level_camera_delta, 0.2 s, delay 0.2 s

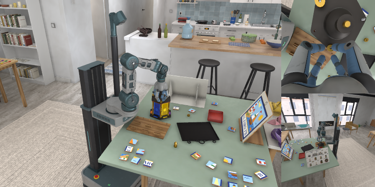R 155 801 1490, 1 100 8, 84 4 -55, 32, tips 0 -26 157, 27 0 157, 0 25 157, -25 0 157. Base. Camera 1801, 0 45 89, 100 0 0

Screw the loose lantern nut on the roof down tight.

R507509509502493499501t500500501i499500500m500501500r500500500 B500500500
